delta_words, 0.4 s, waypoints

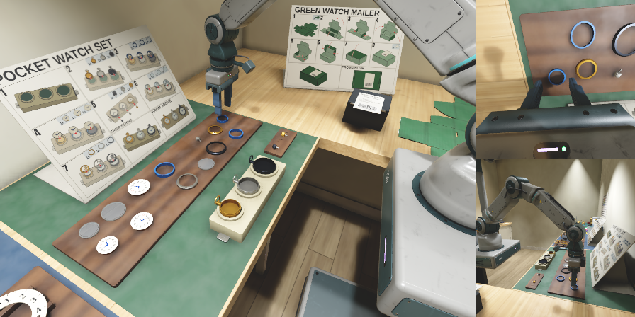R -40 412 748, 0 100 0, -47 0 -88, 48. Base. Camera 468, 1 64 77, 100 -2 0

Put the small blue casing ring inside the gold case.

R left 2 down 30 near 3 ccw 1 B500500500
